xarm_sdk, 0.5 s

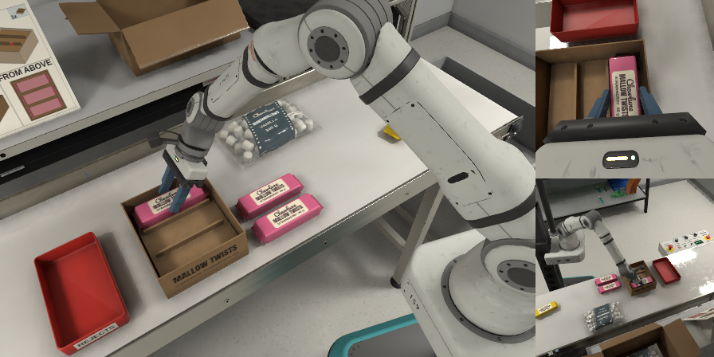R 570 -416 79, 55 16 -82, 27 -96 -1, 52. Base. Camera 485 198 784, -15 -64 -75, -96 28 -5
arm.set_servo_cartesian([570.2, -416.3, 79.3, -179.5, -34.9, 15.3])
arm.set_gripper_position(405)
base.move(0.0, 0.0, 0.0)

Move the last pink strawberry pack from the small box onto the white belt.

arm.set_servo_cartesian([569.5, -416.5, 103.9, -179.5, -34.9, 15.3])
arm.set_gripper_position(366)
